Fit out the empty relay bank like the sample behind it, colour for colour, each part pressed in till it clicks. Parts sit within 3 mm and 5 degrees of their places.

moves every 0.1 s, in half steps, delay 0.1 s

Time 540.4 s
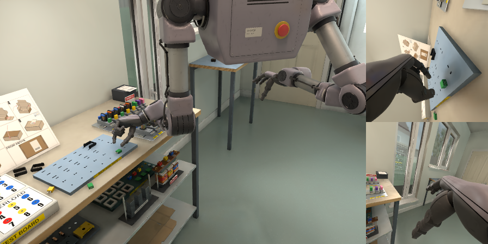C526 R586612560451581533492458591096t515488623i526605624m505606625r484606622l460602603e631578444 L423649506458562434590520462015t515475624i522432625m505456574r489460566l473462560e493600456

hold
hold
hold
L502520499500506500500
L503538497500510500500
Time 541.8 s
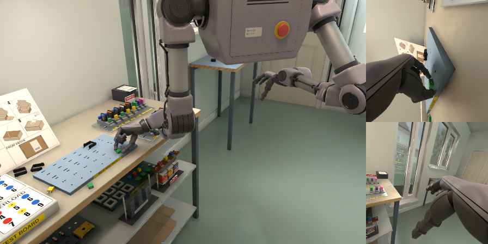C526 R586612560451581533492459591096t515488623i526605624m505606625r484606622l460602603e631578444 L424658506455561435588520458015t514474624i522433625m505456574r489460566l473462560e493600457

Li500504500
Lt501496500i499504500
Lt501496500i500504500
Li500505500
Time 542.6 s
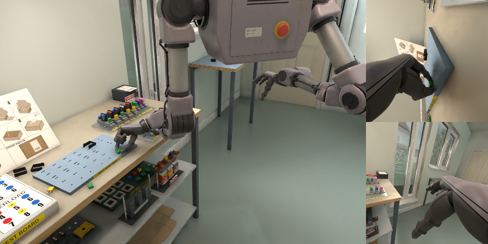C526 R586612560451581533492459591096t515488623i526605624m505606625r484606622l460602603e631578444 L424658506455561435588520458005t514469624i522440625m505456574r489460565l473462559e493600457

Lt502493498i500506498m500500497r500500497l500500497
Lm500500497r500500497
Lm500500497r500500497l500500498
Lm500500497r500500497l500500498
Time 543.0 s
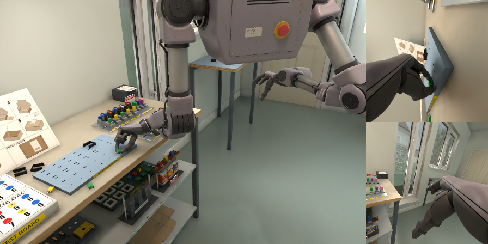C526 R586612560451581533492459591096t515488623i526605624m505606625r484606622l460602603e631578444 L424658506455561435588520458005t514468624i522440625m505456569r489460561l473462556e493600457

hold
Lt501494499m500500497r500499498l500500498
L500492500
L500478500
L495470497504508489500m500499498r500499498l500499499
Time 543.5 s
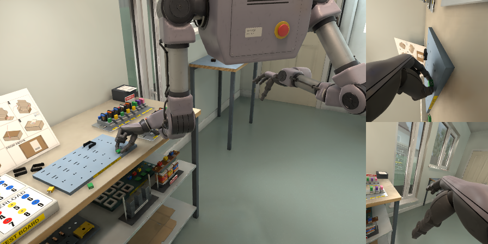C526 R586612560451581533492459591096t515488623i526605624m505606625r484606622l460602603e631578444 L424657506455561435588520458005t514468624i522440625m505456566r488459558l473462554e493600456

L488470495507520471500
L479474491509530458500
L478480492513534453500t501492498i499508498m500500499r500499499l500499499
L476486494514536452500t502490497i499509497
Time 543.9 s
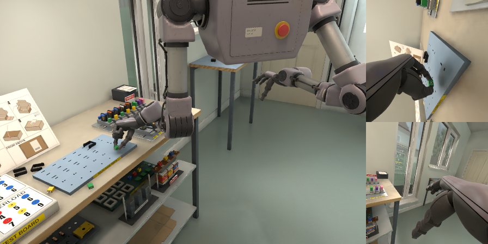C526 R586612560451581533492459591096t515488623i526605624m505606625r484606622l460602603e631578444 L421651505461574445583503445005t514468624i522440625m505455564r488458557l473461553e487598442

L478490495513534453500t502489496i499511496m500500499l500499499
L478492495513534453500t503487496i499512495l500499499
L479494494511532454500t503486495i499514494
L479496494511530454500t503485495i499514494
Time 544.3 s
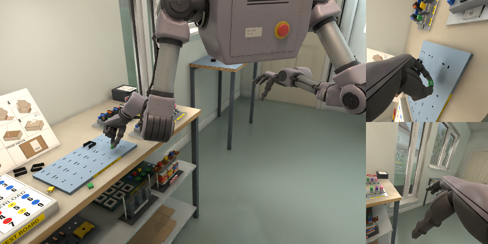C526 R586612560451581533492459591096t515488623i526605624m505606625r484606622l460602603e631578444 L417650505477589461564484425004t514467624i522441625m505455563r488457556l472460551e467589428

L479498494511530454500
L479498494511530457500
L479500494511528457500
L479500494509526458500
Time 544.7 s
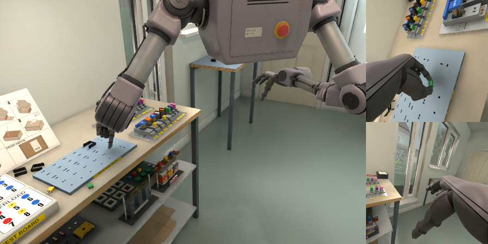C526 R586612560451581533492459591096t515488623i526605624m505606625r484606622l460602603e631578444 L414650504498595470538473412004t513467623i522441625m505455563r488457556l472460551e440569421

L479500497509524461500
L479500497509520467500
L481502495508518470500
L481502495507520468500
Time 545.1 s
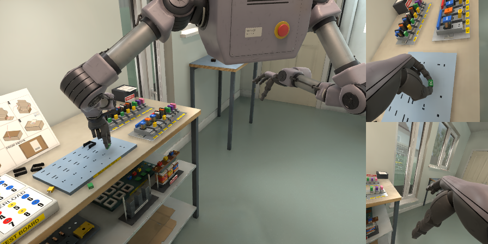C526 R586612560451581533492459591096t515488623i526605624m505606625r484606622l460602603e631578444 L411650503518595475515472405004t513467623i522441625m505455563r488457556l472460551e427556426

L482502497507522468500
L482502500509524464500
L480506498509526461500
L482506500511528460500
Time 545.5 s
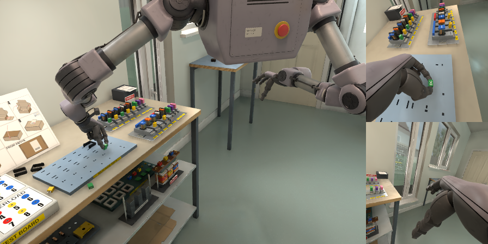C526 R586612560451581533492459591096t515488623i526605624m505606625r484606622l460602603e631578444 L407650503536590475493476403004t513467623i522441625m505455563r488457556l472460551e425560436

L482508500511528460500
L487512500509524467500
L496516501505516481500
L499518498501508492500
